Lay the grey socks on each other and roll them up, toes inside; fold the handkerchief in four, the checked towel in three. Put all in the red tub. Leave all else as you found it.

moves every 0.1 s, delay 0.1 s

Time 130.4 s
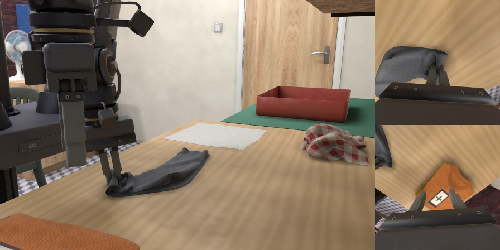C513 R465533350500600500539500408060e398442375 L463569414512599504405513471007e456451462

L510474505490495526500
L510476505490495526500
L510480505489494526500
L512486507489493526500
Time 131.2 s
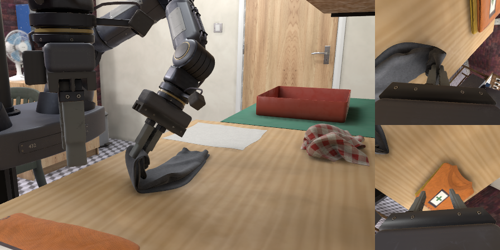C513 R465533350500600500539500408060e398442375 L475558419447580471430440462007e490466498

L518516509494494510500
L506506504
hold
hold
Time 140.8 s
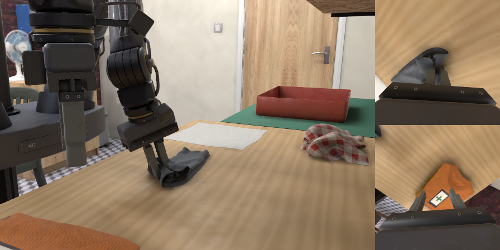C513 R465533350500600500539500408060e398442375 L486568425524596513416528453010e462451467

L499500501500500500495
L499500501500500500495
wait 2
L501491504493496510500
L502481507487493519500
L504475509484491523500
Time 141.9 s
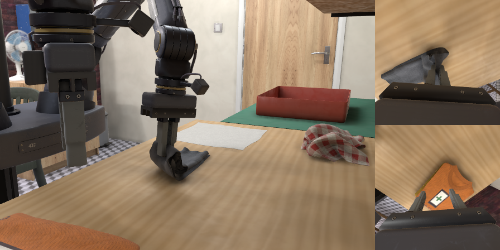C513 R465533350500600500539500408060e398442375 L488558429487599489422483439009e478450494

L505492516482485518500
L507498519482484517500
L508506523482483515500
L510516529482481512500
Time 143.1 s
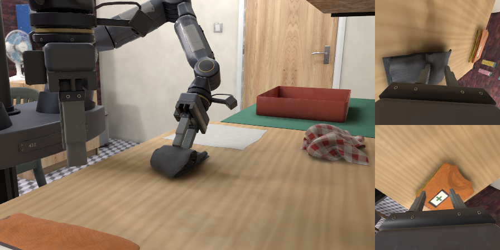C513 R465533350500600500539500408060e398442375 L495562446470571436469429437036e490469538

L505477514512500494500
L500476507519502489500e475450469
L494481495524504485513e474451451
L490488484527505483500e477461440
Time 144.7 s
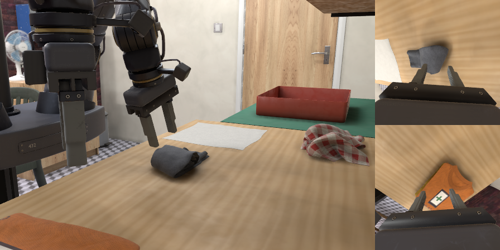C513 R465533350500600500539500408060e398442375 L487550433520595524442531425052e462444477

L502512506500504501500
L504524510500507501500
L505529511500507500500
L504528509500506500500
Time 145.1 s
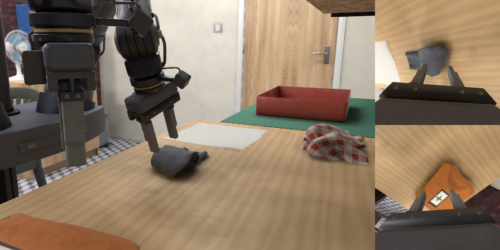C513 R465533350500600500539500408060e398442375 L488555434520595523438531428052e464446477

L503527507
L502523505500501500470
L502513505
L503504505499500500460
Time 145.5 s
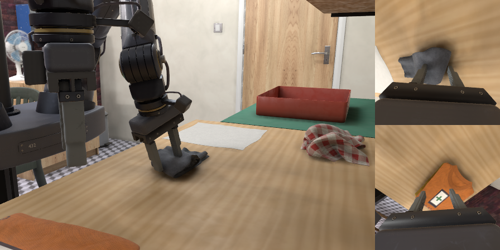C513 R465533350500600500539500408060e398442375 L489567437521595523434531432052e466451473

L503499504499500499460
L502499503500500500490
L501500502500500500490
L501500503500500500493
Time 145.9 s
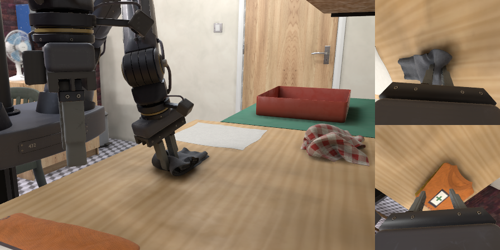C513 R465533350500600500539500408060e398442375 L490568438521595522434531432014e467451473

L501500503500500500493
L500500502500500500490
L500500501500500500494
L499500501500500500495
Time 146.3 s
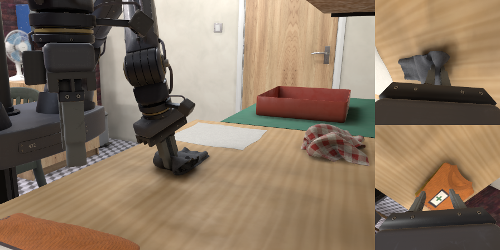C513 R465533350500600500539500408060e398442375 L491568439521595522434531432011e467451474

L500500501500500500494
L500500501499500500494
L500500501499500500494
L499500501500500500495
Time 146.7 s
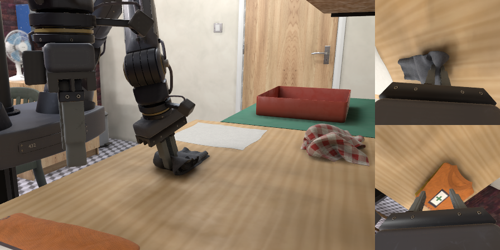C513 R465533350500600500539500408060e398442375 L491568438521595522434531432010e467451474

L499500501500500500495
L500500501500500500495
hold
hold
hold
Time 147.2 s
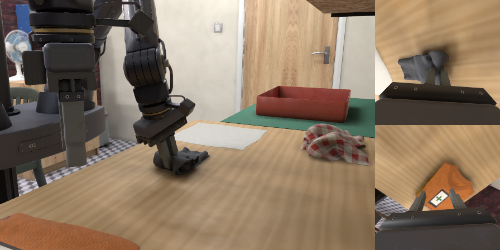C513 R465533350500600500539500408060e398442375 L491568439521595522434531432010e467451474

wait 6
L500490504491498507500
L502480507483496515500
L504475510478494519500
L504476510477493519500
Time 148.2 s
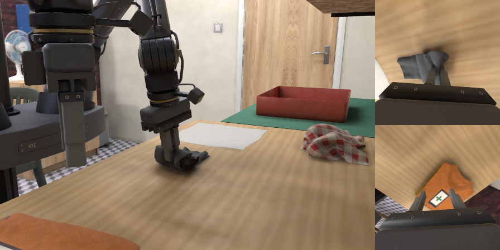C513 R465533350500600500539500408060e398442375 L491563440507599508434511426010e471448484

L503479511477493517500
L504483513477492516500e517509566
L505488515478491515500e515516564
L506493517478489515500
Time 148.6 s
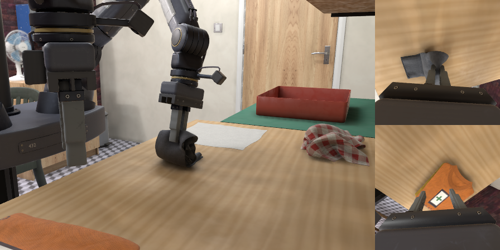C513 R465533350500600500539500408060e398442375 L493555445484596476444471422009e479448512

L508501522478488513500
L509509528479487512500
L511517532480486509500
L511521533483486507527
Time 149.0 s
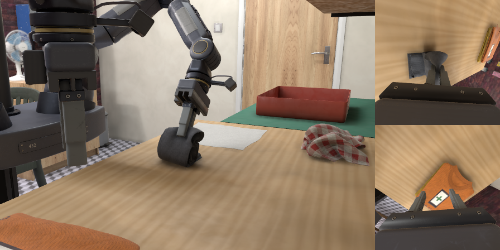C513 R465533350500600500539500408060e398442375 L497556454475580445466439428009e484458537

L507514521490491504500
L502505508
hold
L499500500
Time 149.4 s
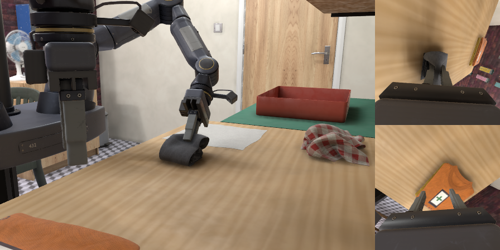C513 R465533350500600500539500408060e398442375 L500561461477571433477429433022e484469553

hold
L500498502501500500500
L502487509506500498500
L504476514512500496500
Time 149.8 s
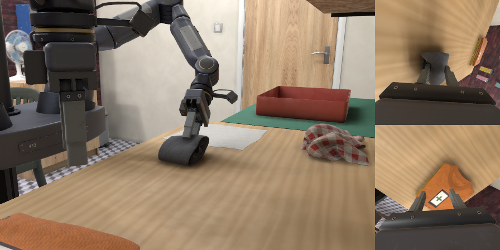C513 R465533350500600500539500408060e398442375 L500561462477572434477430432036e483469553

L500473506520502493500
L495476493526503490513
L491483481530503488500e488460440
L489490475532503487516e495476438
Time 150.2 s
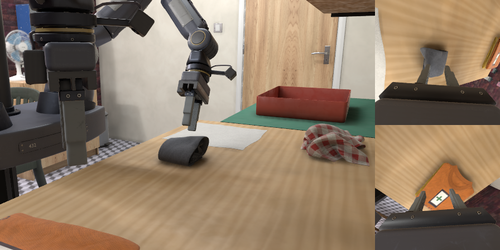C513 R465533350500600500539500408060e398442375 L500551463486590459468457416036e476450540

L490497474532503487500e501488433
L490499473532503487500e500495425
L490500473532503487500
L490500474531503488500
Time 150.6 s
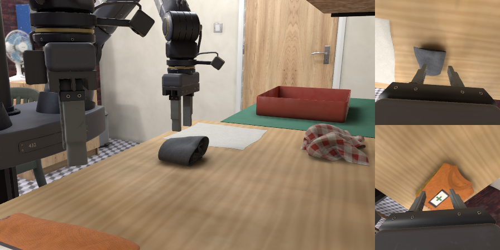C513 R465533350500600500539500408060e398442375 L496550452503600504460505409052e474442512

L492499483521502492500
L495499493
L499499501501500499500
hold
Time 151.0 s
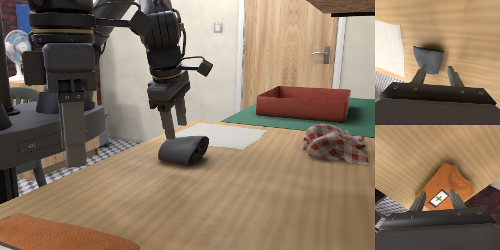C513 R465533350500600500539500408060e398442375 L493549446513595528460531414052e472446490

L499500501
R490499505 L497495502
R469499515 L493484504
R451499524 L489475506
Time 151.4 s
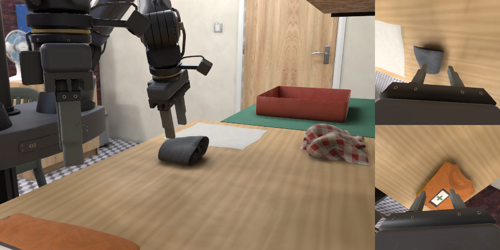C513 R463534352500600500539500408060e397441375 L493548446514595528460531414052e471445490

R445499527 L488471506
R456499523 L491477505
R476500513 L495488503500500501500
hold
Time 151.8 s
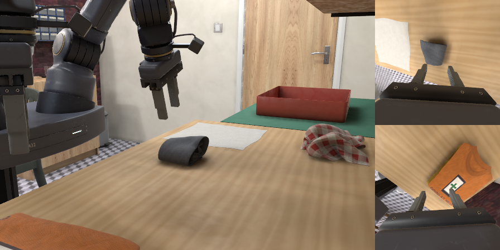C513 R443533361500600499539499408060e382432382 L489538448514595528460531414052e467439495

hold
R500499501
hold
hold
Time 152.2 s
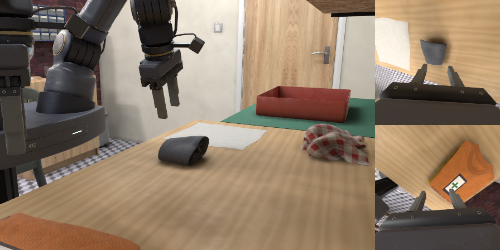C513 R443534361500600500539500408060e381432383 L489538448513595528460531414052e467439496

R499498502
hold
hold
hold
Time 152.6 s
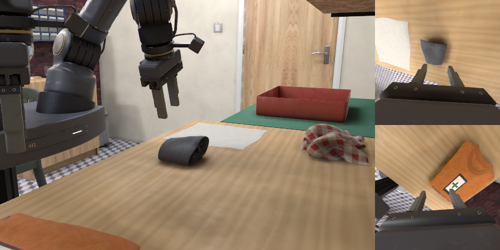C513 R443533362500600500539500408060e380432383 L489538448513595528460531414052e467439496

B500502500
B502508500
B504517500
B506527500
B508536500
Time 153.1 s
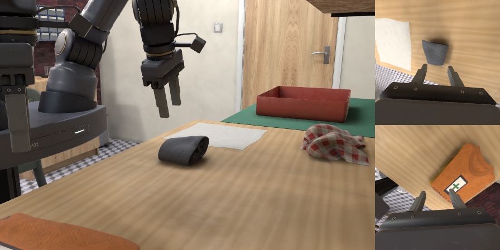C513 R445533364500600500539500408060e383432386 L491538450513595528460531414052e469439498

B510545500
B512552500
L500499501 B513558501
B514563501
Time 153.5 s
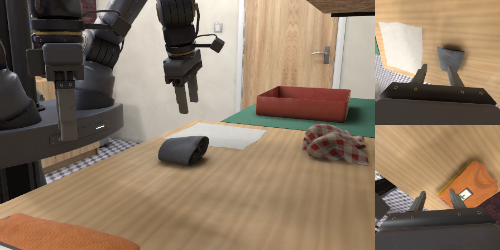C513 R456533378500600500539500408060e394432400 L503538465513595528460531414052e481439513

B514567500
B515570500
B516570500
R500499501 B516568501
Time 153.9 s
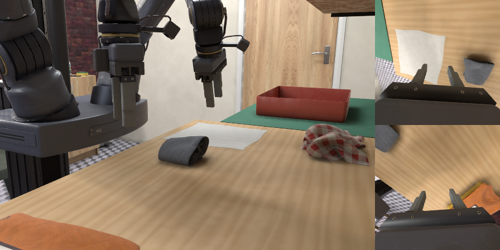C513 R474533401500600500539500408060e412432422 L520538487513595528460531414052e498439535

B515567500
B514564500
B513560500
B511552501
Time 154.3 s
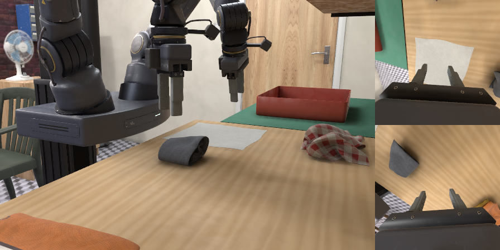C513 R493533423500600500539500408060e430432444 L539538509513595528460531414052e517439557

B510544500
B508537500
B506528500
B504518500
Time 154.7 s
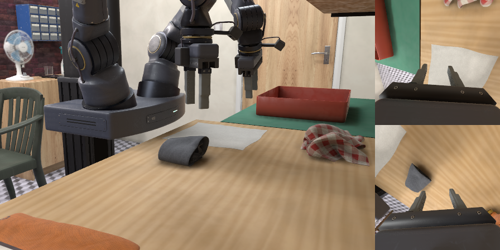C513 R506533439500600500540500408060e443432460 L552538525513595528460530414052e529439572

B502509500
hold
hold
hold
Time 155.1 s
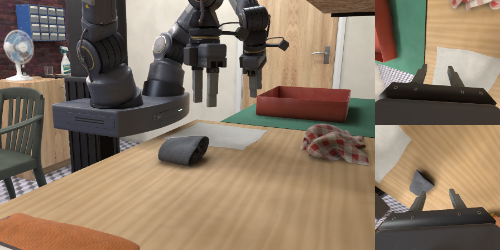C513 R509533443500600500540500408060e446432464 L555538529513595528460531414052e532439577

hold
hold
hold
R500506517500495500500 L494505505499512504500
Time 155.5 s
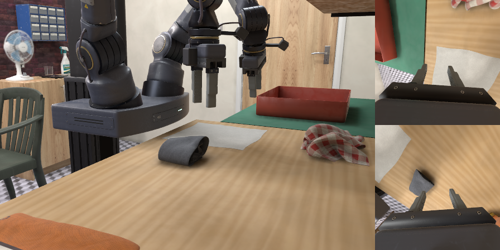C513 R509533442500600500540500408060e446432463 L555538529513595528460531414052e532439576

R501513533500489500493 L489511510498525508495
R502516542500486500500 L487513513498531510500
R501516541500487500483 L487513512498531509488
R501516541500487500500 L486513512497530509500
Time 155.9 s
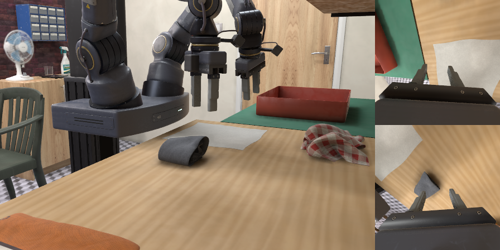C513 R509538453500600500551500414060e448432464 L551542532511597523434524429052e533439581

R501516541500487500480 L486513512497531508492
R501516540500487500500 L486512512497531508500
R501515540500487500500 L487511511497531507500
R502515541500486499500 L487510512496531507500
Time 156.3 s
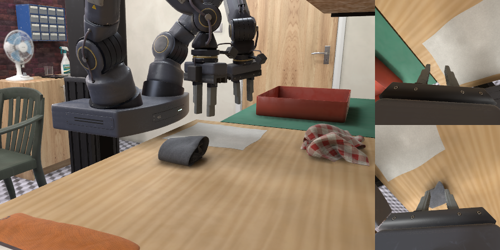C513 R510545470500600500566500425036e454432465 L546547536508599515408513464036e535439588

R502514540500487499500 L487510512496531506500e506505519
R501515541500487500500 L486511512496532505500e507506519
R501516540500487500500 L486513511496531504500
R501518539501487500500 L486516511495531504500
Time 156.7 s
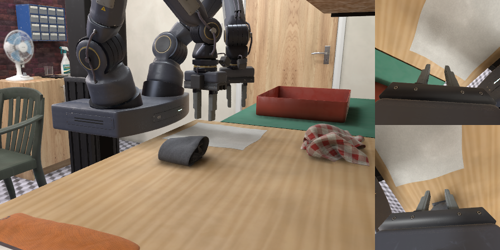C513 R512552487500600499580500439036e464434467 L540552541504600507400503509036e538441595

R501518537501488500500 L487518511495529504500
R500511523500492500500 L492511507497518502500
R499504509 L496503502499507501500
hold
